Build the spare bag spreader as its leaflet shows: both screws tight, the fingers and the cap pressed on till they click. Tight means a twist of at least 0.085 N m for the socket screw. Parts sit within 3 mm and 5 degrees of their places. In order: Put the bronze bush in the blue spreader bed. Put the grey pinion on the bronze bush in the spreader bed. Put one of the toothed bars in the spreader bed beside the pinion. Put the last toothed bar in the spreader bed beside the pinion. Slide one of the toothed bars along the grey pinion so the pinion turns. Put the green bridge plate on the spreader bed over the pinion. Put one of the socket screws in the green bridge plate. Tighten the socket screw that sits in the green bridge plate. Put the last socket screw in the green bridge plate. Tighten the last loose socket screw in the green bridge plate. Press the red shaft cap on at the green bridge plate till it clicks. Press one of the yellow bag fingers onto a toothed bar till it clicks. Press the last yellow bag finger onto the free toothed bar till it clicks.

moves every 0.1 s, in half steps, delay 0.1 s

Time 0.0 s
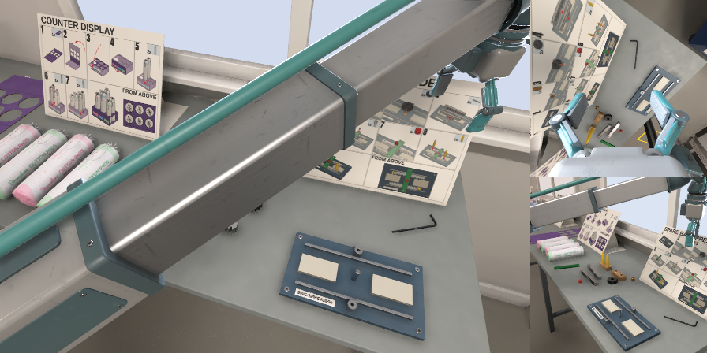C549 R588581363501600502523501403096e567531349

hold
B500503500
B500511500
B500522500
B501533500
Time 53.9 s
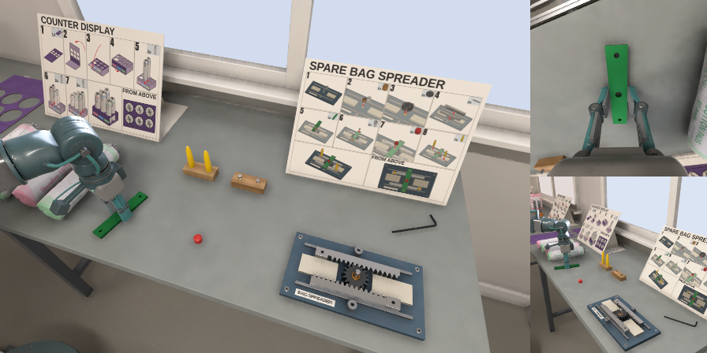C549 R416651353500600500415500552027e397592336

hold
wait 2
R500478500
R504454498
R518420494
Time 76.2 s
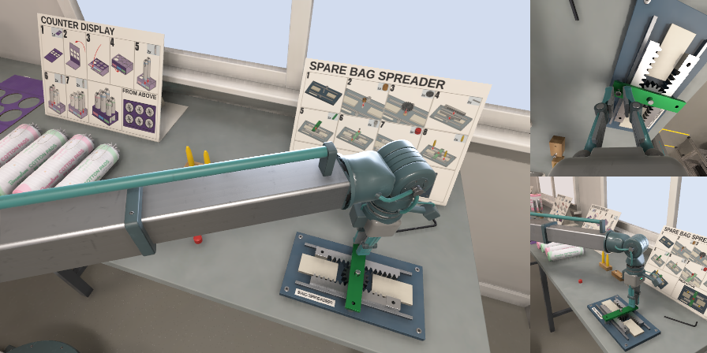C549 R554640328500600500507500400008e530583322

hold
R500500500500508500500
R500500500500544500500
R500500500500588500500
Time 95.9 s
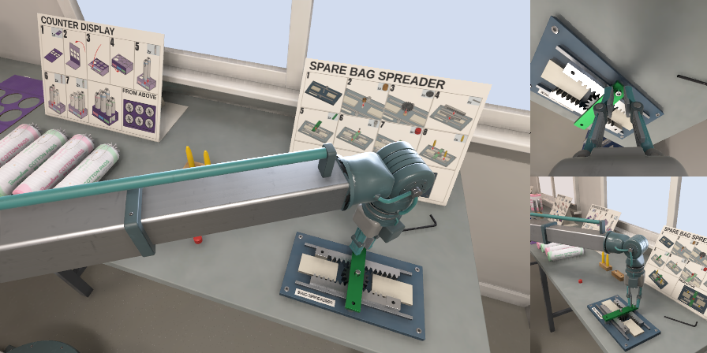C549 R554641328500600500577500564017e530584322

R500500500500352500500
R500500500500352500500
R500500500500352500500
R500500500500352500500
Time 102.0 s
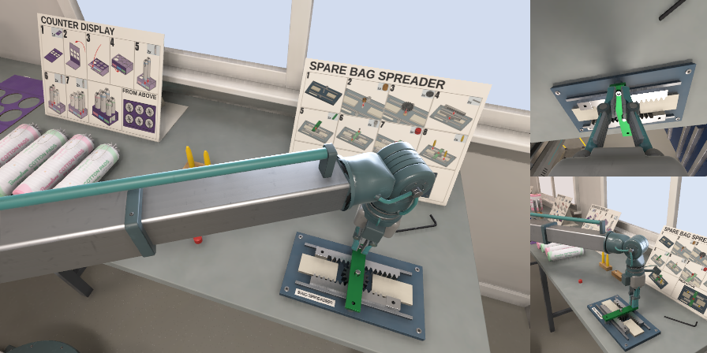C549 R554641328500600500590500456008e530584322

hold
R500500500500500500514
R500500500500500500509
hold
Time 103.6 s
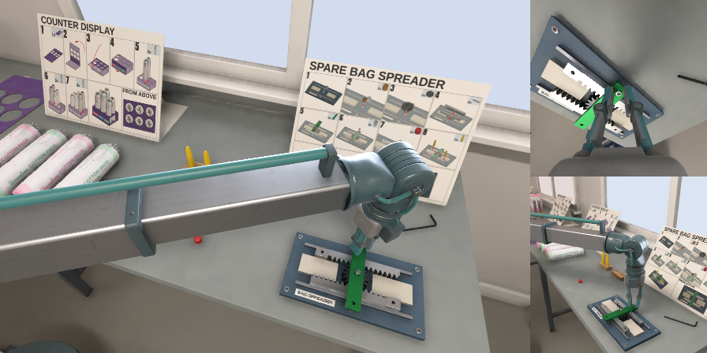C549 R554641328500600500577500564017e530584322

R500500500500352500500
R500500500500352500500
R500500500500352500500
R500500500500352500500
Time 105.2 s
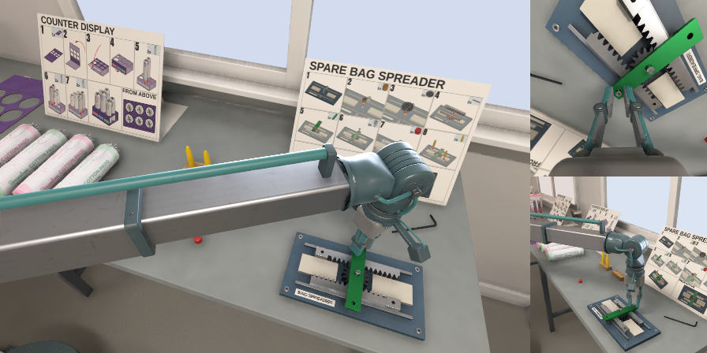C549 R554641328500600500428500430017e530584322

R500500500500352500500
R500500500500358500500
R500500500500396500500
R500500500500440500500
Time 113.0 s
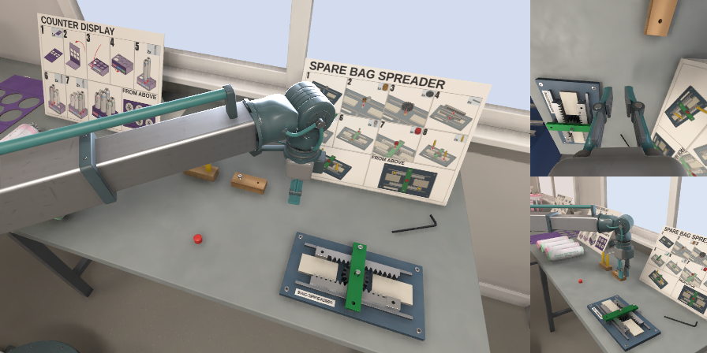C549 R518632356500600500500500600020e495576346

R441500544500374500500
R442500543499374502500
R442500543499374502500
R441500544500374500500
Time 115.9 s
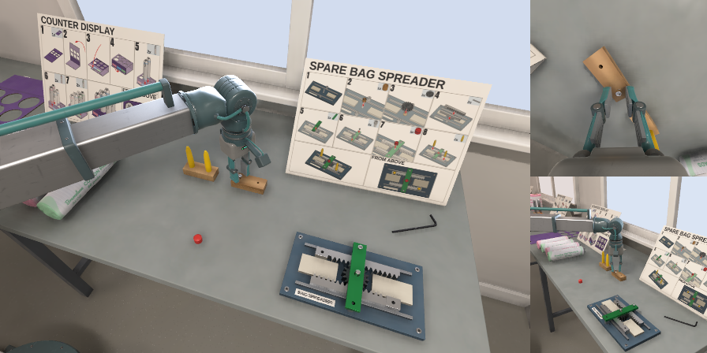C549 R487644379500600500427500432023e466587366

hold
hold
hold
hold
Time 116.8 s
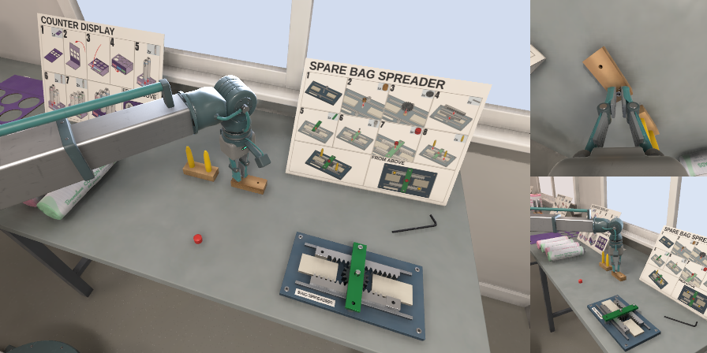C549 R487644379500600500427500432008e466587365

R511436483500496500500
R524420465500490500500
R546424440500482500500
R563438417500476500500
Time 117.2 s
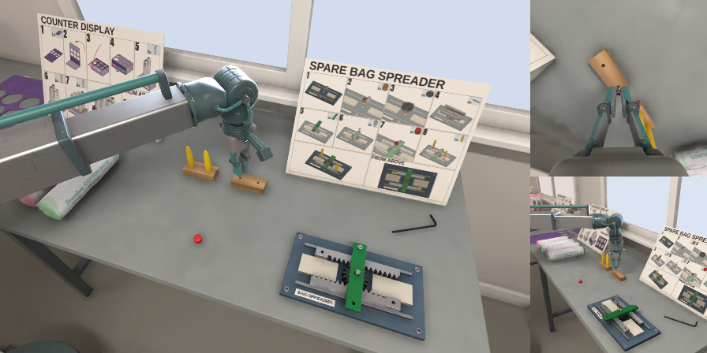C549 R489635376500600501429501430008e468577362

R576462399500472500500
R581478390500470500500
R583490387498470499500
R585496386498470499500
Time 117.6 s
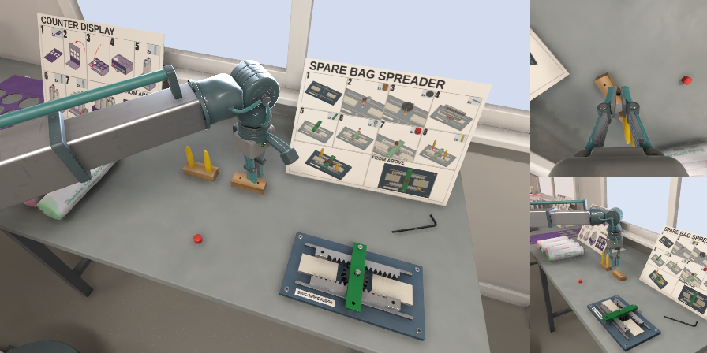C549 R500628361500600501440501420008e479573347

R585500386498468499500
R585500386500468500500
R585500386500468500500
R585500386500468500500
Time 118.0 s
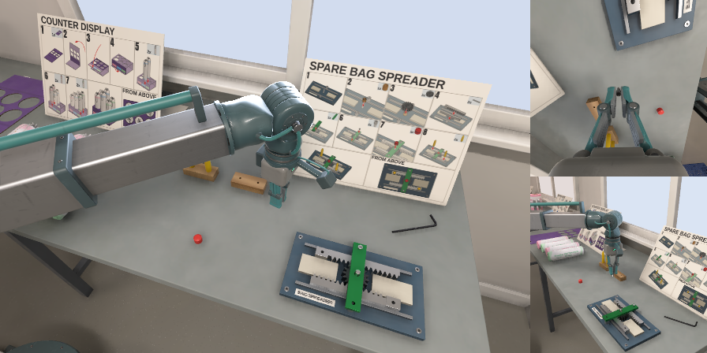C549 R513628343500600501455501411008e492573332

R586500384498468499500
R586502384498468499500
R585502386498470499500
R585502386500470500500
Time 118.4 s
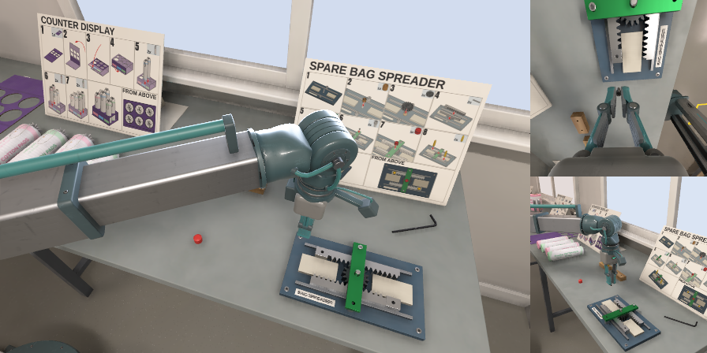C549 R527628325500600501471501404008e504573316

R585506386500470500500
R582514389500470500500
R570528402498474499500
R555540423498478499500
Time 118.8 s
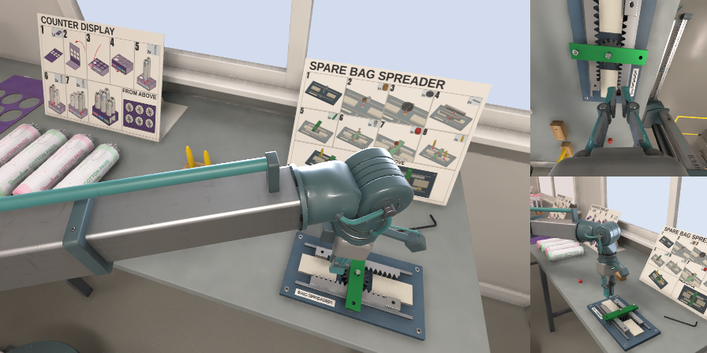C549 R540629307500600501487501401008e517574301

R534540450
R518534476
R508522491
R503514497
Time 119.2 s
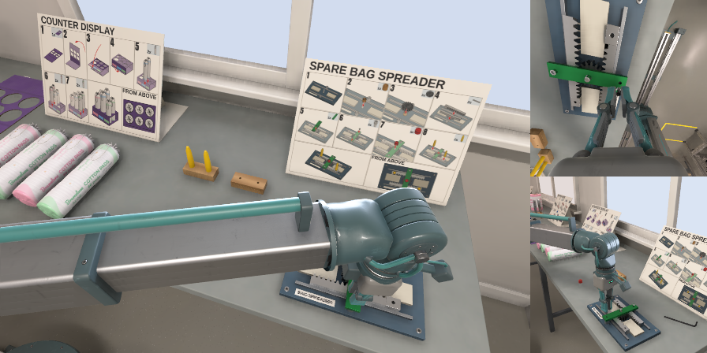C549 R545635299500600500495500400008e521579296

hold
hold
hold
hold
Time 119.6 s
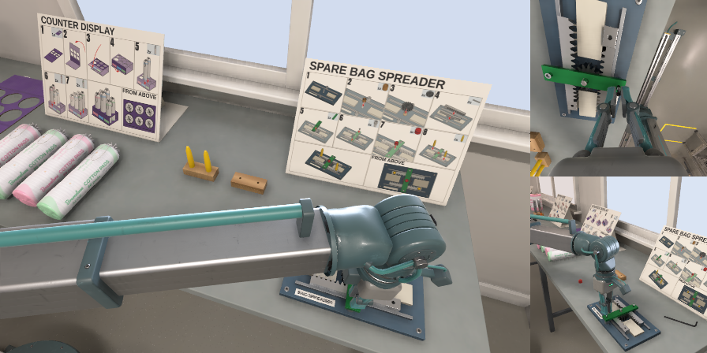C549 R546637299500600500495500400008e521580296

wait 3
R500502500
R502506501
R502508501
R502510501
R500510500
R500512500
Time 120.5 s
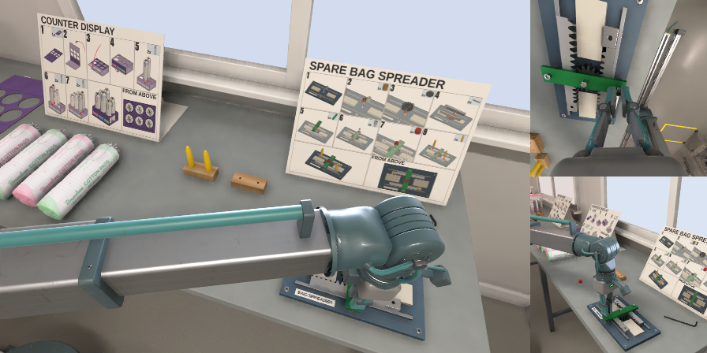C549 R546638299500600500495500400008e521582296

R500510500
R500508500
R500508500
hold
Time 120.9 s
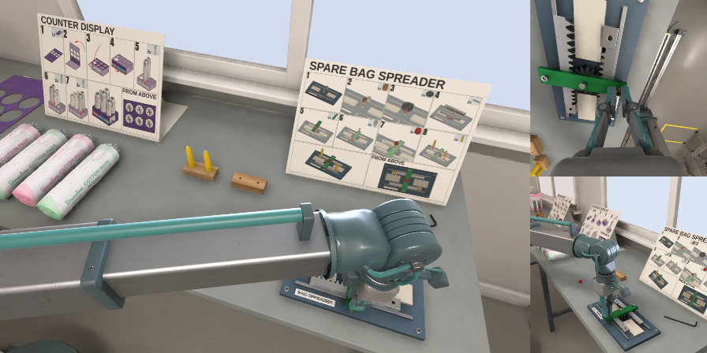C549 R546639299500600500495500400008e521583296

hold
hold
hold
R499502502500544500500
R499502502500588500500
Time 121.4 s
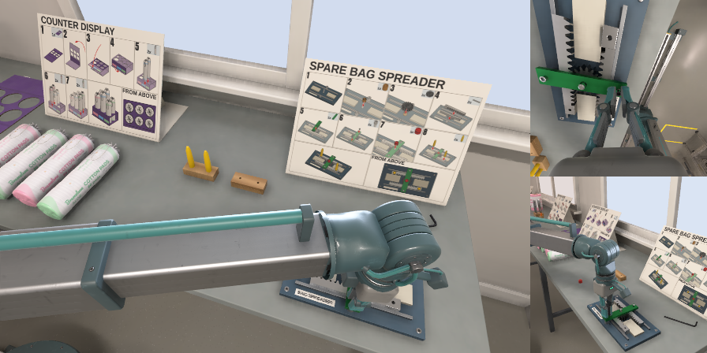C549 R546640299500600500494500400008e521583296

R499502502500626500500
R499502502500640500500
R499502502500646500500
R499502502500648500500
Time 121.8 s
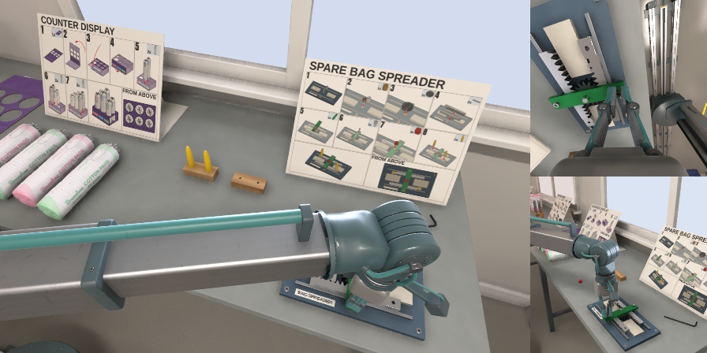C549 R546640299500600500436500423008e521583296

R499502502502648501500
R499502502502648501500
R499502502502648501500
R499502502500648500500
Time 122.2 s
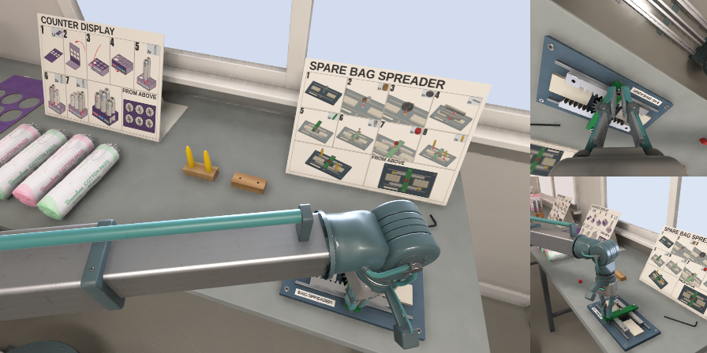C549 R546640299500600500400500493008e521583296

R499502502500648500500
R499502502500648500500
R499502502500648500500
R499502502500648500500
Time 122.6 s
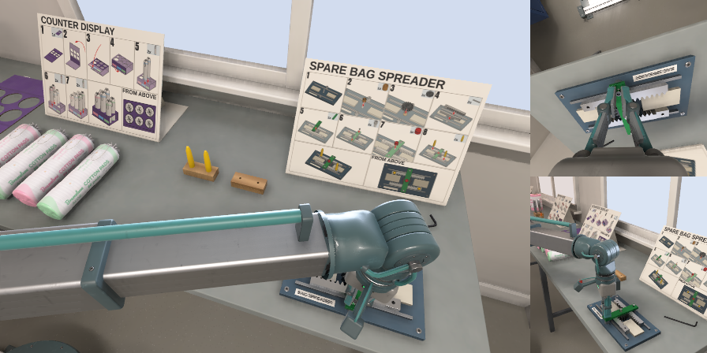C549 R546640299500600500426501567008e521583296

R500502500500648500500
R500502500500648500500
R500502500501650498500
R500502500501650498500
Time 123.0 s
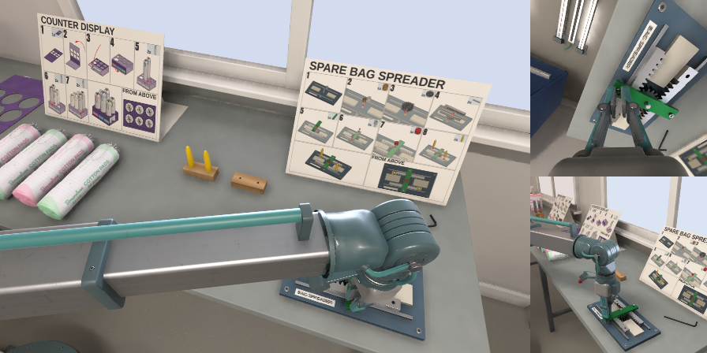C549 R546640299500600499497501600008e521583296

R500502500501650498500
R500502500502648501500
R500502500502648501500
R500502500500648500500
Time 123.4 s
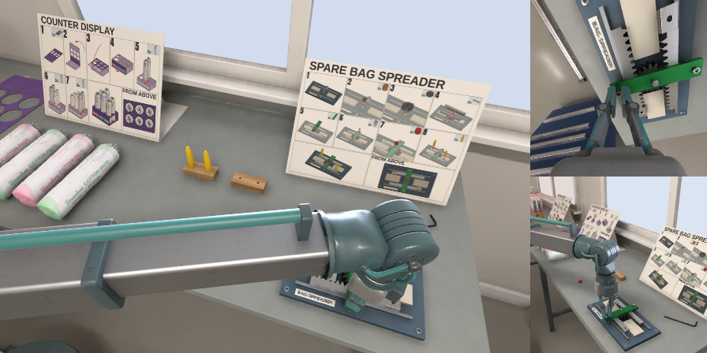C549 R546640299500600500570500571008e521583296

R500502500500648500500
R499502502500648500500
R500502500500648500500
R500502500500642500500
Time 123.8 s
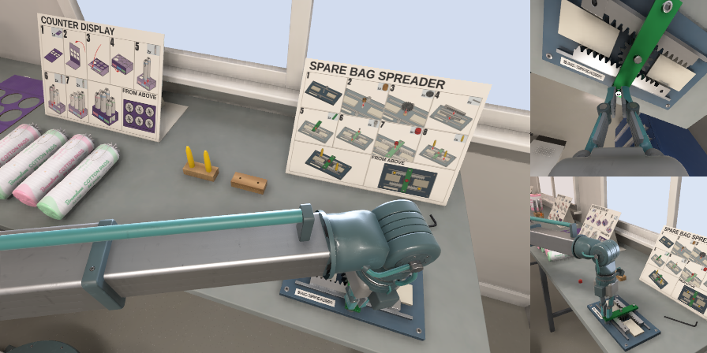C549 R546640299500600500600500499008e521583296

R500502500500604500500
R500502500500560500500
hold
hold
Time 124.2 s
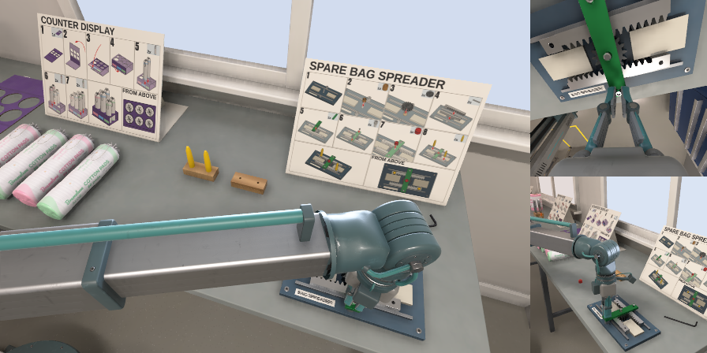C549 R546640299500600500585500448008e521583296

hold
hold
R499502502500500500515
R499502502500500500509
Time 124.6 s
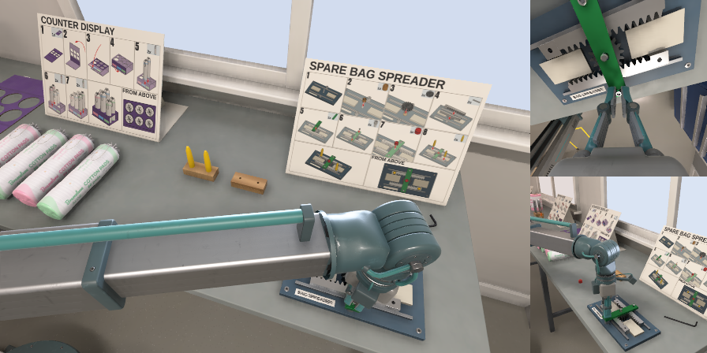C549 R546640299500600500584500446008e521583296

hold
hold
R501500498500492500500
R501498498500454500500
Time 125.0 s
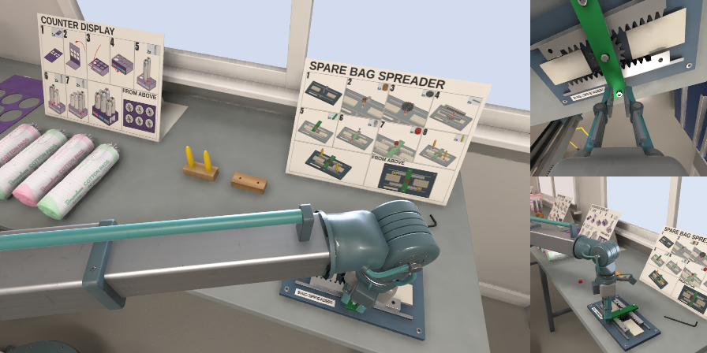C549 R546640299500600500584500446017e521583296

R501498498500412500500
R500498500500376500500
R500498500500360500500
R500500500500354500500
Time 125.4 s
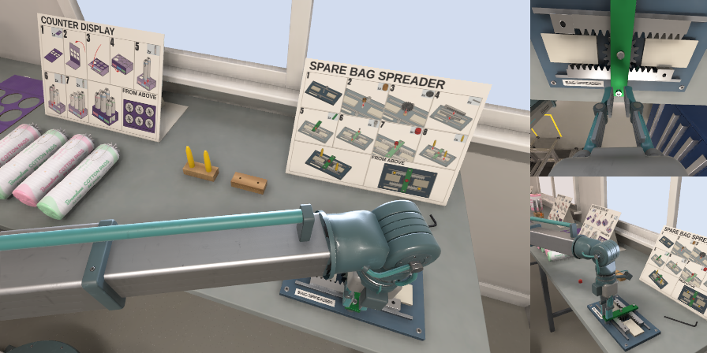C549 R546640299500600500600500498017e521583296

R500500500500352500500
R500500500500352500500
R500500500500352500500
R500500500500352500500
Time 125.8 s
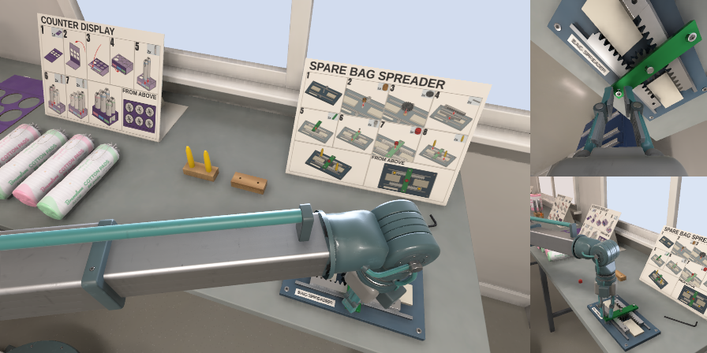C549 R546640299500600500571500571017e521583296

R500500500500352500500
R500500500500352500500
R500500500500352500500
R500500500500352500500
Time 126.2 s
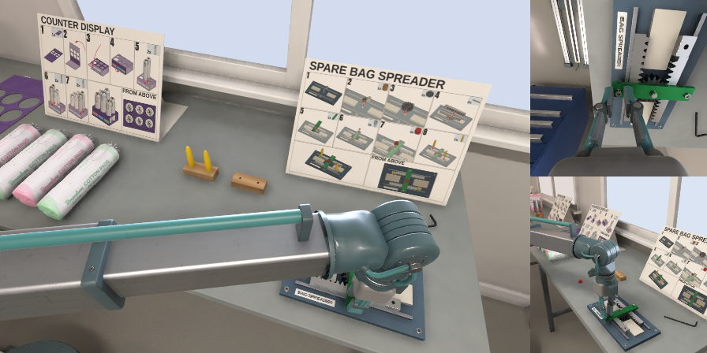C549 R546640299500600500498500600017e521583296

R500500500500352500500
R500500500500352500500
R500500500500352500500
R500500500500352500500
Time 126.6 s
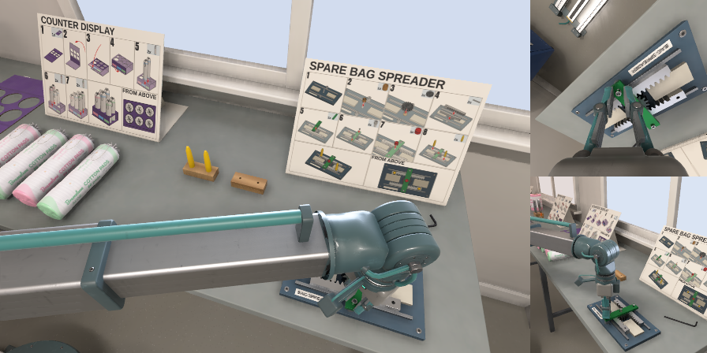C549 R546640299500600500427500568017e521583296

R500500500500350500500
R500500500500350500500
R500500500500352500500
R500500500500352500500
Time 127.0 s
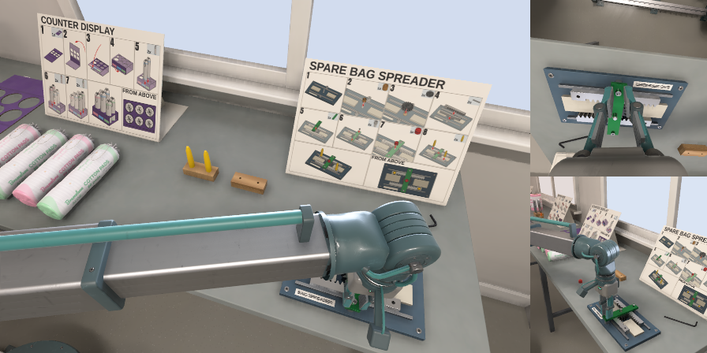C549 R546640299500600500400500494017e521583296

R500500500500352500500
R500500500500352500500
R500500500500352500500
R500500500500352500500
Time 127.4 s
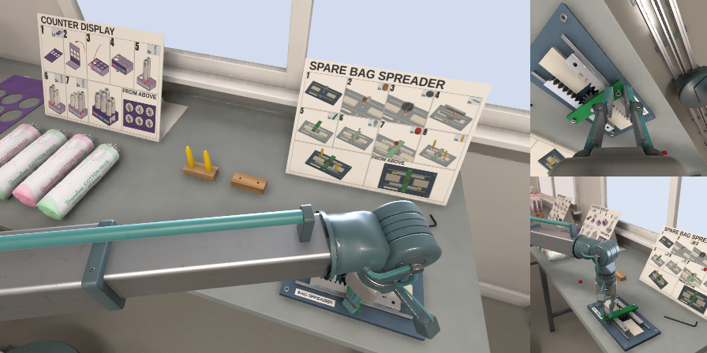C549 R546640299500600500435500424017e521583296

R500500500500358500500
R500500500500396500500
R500500500500440500500
hold
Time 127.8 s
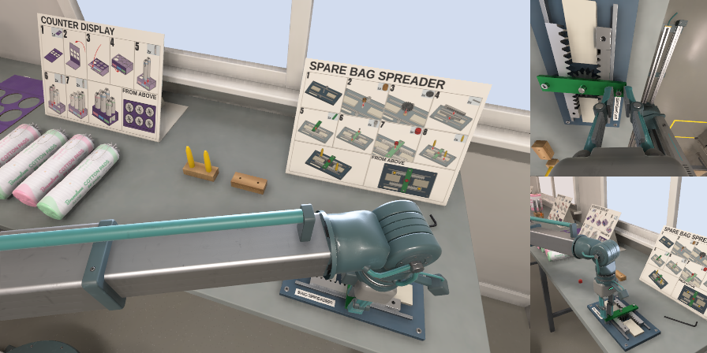C549 R546640299500600500491500400017e521583296

hold
hold
R500500500500498500483
hold
hold
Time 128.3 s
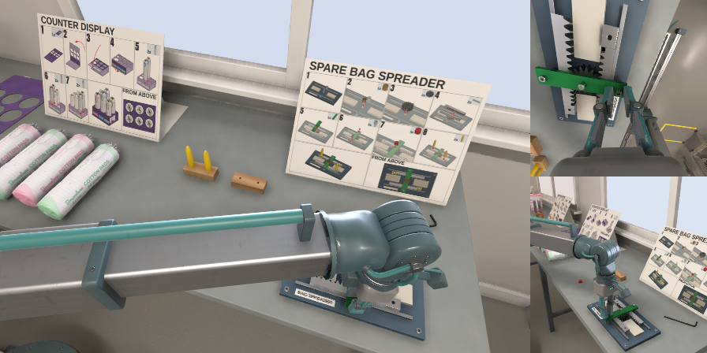C549 R546640299500600500495500400017e521583296

hold
hold
hold
R500500500500508500500
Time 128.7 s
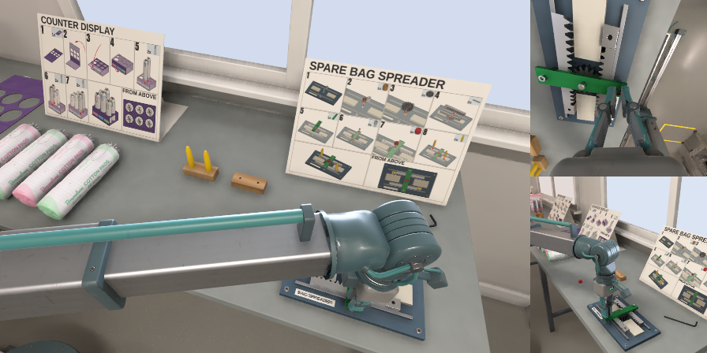C549 R546640299500600500496500400008e521583296

R500500500500546500500
R500500500500588500500
R500500500500624500500
R500500500500640500500
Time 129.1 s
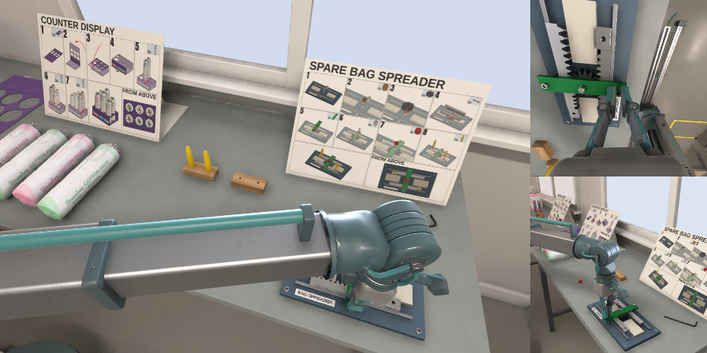C549 R546640299500600500469500405008e521583296

R500500500500646500500
R500500500500648500500
R500500500500648500500
R500500500500648500500
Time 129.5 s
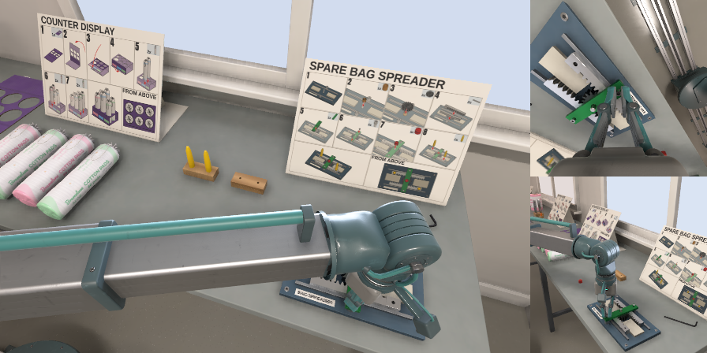C549 R546640299500600500411500455008e521583296

R500500500500648500500
R500500500500648500500
R500500500500648500500
R499500502500648500500
